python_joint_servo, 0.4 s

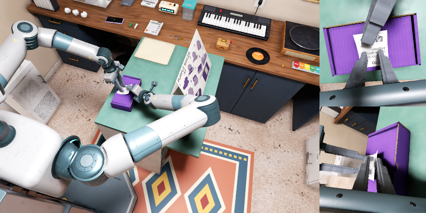R joints 90 46 -131 114 -41 -15 11, 607 -97 94, 45 73 -51, 4 -59 -81, 14. L joints 92 13 -114 91 -86 53 -11, 604 -48 75, 2 -24 -97, -100 -6 0, 26. Torso joints 724. Base. Camera -16 -484 1101, 48 15 -86, 32 -95 1
right.servo_j([1.572, 0.799, -2.288, 1.981, -0.722, -0.259, 0.188])
right.gripper.move(0.014)
left.servo_j([1.604, 0.234, -1.985, 1.586, -1.496, 0.920, -0.191])
left.gripper.move(0.026)
torso.move(0.724)
base.move(0.000, 0.000, 0.000)

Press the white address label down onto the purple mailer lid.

right.servo_j([1.597, 0.845, -2.280, 1.992, -0.727, -0.211, 0.189])
left.servo_j([1.596, 0.233, -1.990, 1.583, -1.503, 0.913, -0.189])
